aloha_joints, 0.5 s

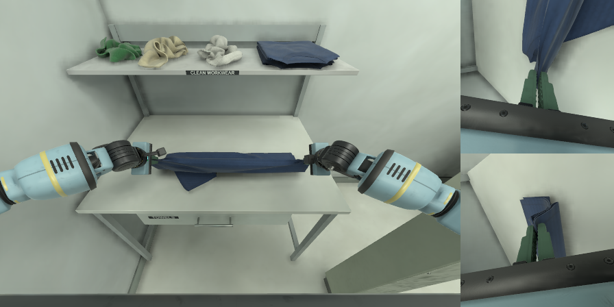R joints 73 52 -69 97 -142 59 -38, 612 -314 930, 66 -2 -75, -75 0 -66, 5. L joints 88 53 -90 96 41 -52 -28, 614 309 932, 66 0 -75, -75 -1 -66, 5. Torso joints 486. Base. Head 0 43. Camera 137 0 1414, 73 0 -68, 0 -100 0
[1.532, 0.921, -1.574, 1.684, 0.721, -0.907, -0.488, 0.05, 1.268, 0.901, -1.213, 1.689, -2.479, 1.026, -0.659, 0.05, 0.486, 0.000, 0.000, 0.000, -0.001, 0.750]

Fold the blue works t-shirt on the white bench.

[1.462, 0.964, -1.585, 1.765, 0.651, -0.911, -0.419, 0.00, 1.195, 0.949, -1.234, 1.770, -2.535, 1.014, -0.588, 0.03, 0.487, 0.000, 0.000, 0.000, -0.002, 0.750]
